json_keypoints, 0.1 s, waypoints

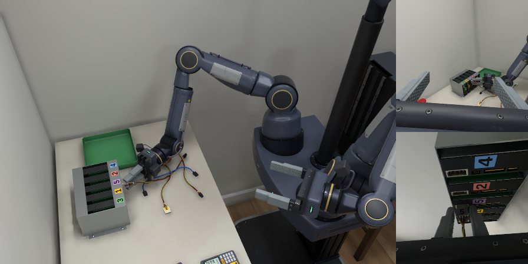R 634 -116 871, 82 57 0, 0 0 -100, 26. L 332 230 1182, 73 -68 -7, -67 -71 -23, 110. Camera 648 693 1845, -22 -69 -69, -95 30 0
{"right": {"points": [535.6, -185.2, 871.4, 633.9, -116.2, 893.7, 633.8, -116.4, 847.9]}, "left": {"points": [243.9, 311.0, 1190.8, 288.4, 184.1, 1167.5, 375.6, 275.8, 1197.1]}}

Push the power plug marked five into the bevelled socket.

{"right": {"points": [531.2, -175.5, 872.0, 630.0, -107.0, 893.8, 629.7, -107.3, 848.0]}, "left": {"points": [243.8, 311.1, 1190.7, 288.3, 184.2, 1167.5, 375.5, 275.9, 1197.1]}}
